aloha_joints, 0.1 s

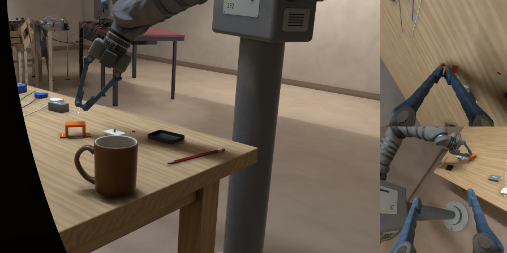R joints 34 51 1 120 -106 122 -42, 398 -223 1139, 1 80 -60, 84 -33 -43, 124. L joints 97 28 -119 91 -123 52 -54, 662 101 880, 44 -17 -88, -79 39 -47, 4. Camera 1085 1230 1169, -53 -80 -27, -84 54 5
[1.689, 0.488, -2.075, 1.594, -2.154, 0.912, -0.940, 0.03, 0.599, 0.887, 0.017, 2.090, -1.855, 2.136, -0.741, 1.00]

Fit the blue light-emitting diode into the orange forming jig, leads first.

[1.585, 0.579, -1.923, 1.461, -1.744, 0.828, -1.243, 0.03, 0.600, 0.888, 0.015, 2.090, -1.856, 2.137, -0.742, 1.00]
